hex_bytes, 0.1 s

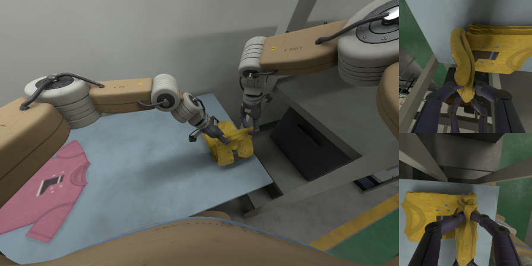R 206 440 357, 16 98 -11, 35 -16 -92, 5, tips 0 -6 144, 0 15 145. L 105 442 314, 62 78 10, -35 16 92, 5, tips 0 14 144, 0 -7 144. Base. Head 0 52. Camera 621, 0 79 61, 100 0 0

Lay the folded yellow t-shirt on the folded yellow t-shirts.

7FF7AC80384C7F4809FFF80080080080080080080585C8007C77FE82EFFF800800800800800800800800800800800
